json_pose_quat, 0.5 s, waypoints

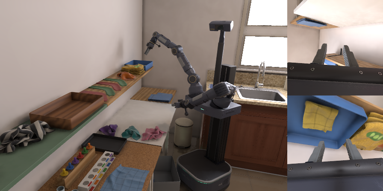R 310 -717 1342, 47 -17 -87, 35 94 0, 51. L 371 -94 964, -7 -93 -37, 100 -8 0, 39. Base. Camera 1528 1287 1670, -48 -81 -33, -86 51 1
{"right": {"position": [0.310, -0.717, 1.342], "rotation": [0.255, 0.173, 0.950, -0.044], "gripper": 0.051}, "left": {"position": [0.371, -0.094, 0.964], "rotation": [0.381, 0.607, 0.563, -0.411], "gripper": 0.039}, "base": [0.000, 0.000, 0.000]}

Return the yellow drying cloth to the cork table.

{"right": {"position": [0.340, -0.746, 1.292], "rotation": [0.213, 0.440, 0.867, -0.100], "gripper": 0.047}}
